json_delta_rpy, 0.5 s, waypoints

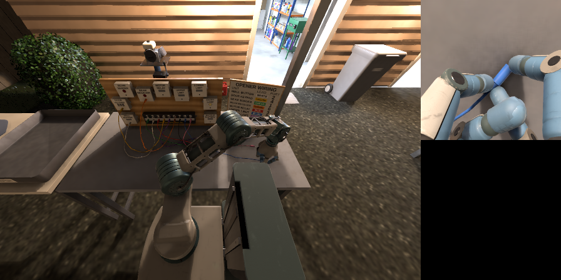R -368 -387 23, 3 0 -100, 24 97 0, 1, tips 0 -9 157, 42 0 158, 0 12 156, 24 0 99. Base. Head -90 48. Camera -60 84 727, 0 -67 -74, -100 0 0

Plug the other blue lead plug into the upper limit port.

{"arm": {"position": {"x": 0.3, "y": -0.3, "z": 25.6}, "rotation": {"roll": 0.0, "pitch": -0.2, "yaw": 0.0}, "grip": 0.00, "thumb": {"thumb_x": 0.0, "thumb_y": 6.2, "thumb_z": -2.9}, "index": {"index_x": -1.2, "index_y": 0.0, "index_z": 0.1}, "middle": {"middle_x": 0.0, "middle_y": -6.2, "middle_z": -3.2}, "ring": {"ring_x": -0.3, "ring_y": 0.0, "ring_z": 0.1}}, "head": {"pan": 0.1, "tilt": 0.0}}
